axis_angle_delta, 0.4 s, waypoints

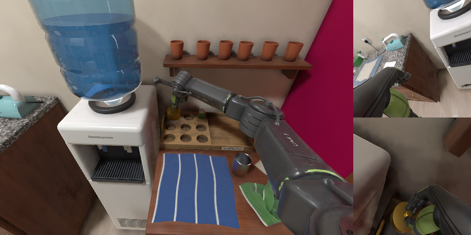R 695 -345 92, 11 14 -98, 80 -60 1, 8, tips 15 34 124, 24 58 125, 6 57 125, -10 43 56, -22 42 51. L 427 284 255, 0 0 -100, -100 0 0, 96, tips 15 12 123, 21 -106 124, 4 -106 125, -13 -107 122, -28 -104 102. Base. Head -28 38. Camera 99 -40 554, 69 -37 -62, -47 -88 0

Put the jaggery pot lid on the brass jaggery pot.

right position: -0.2 0.0 -0.3; rotation: 0.45 0.89 -0.11 0.1; gripper: 0.0; thumb: 0.2 1.4 -0.5; index: -0.3 -1.0 -0.3; middle: 0.0 -0.3 -0.1; ring: 0.0 0.0 0.0; little: 0.1 -0.1 0.1
left position: 0.0 0.0 0.0
base: 0.0 0.0 0.0
head: 0.0 0.1
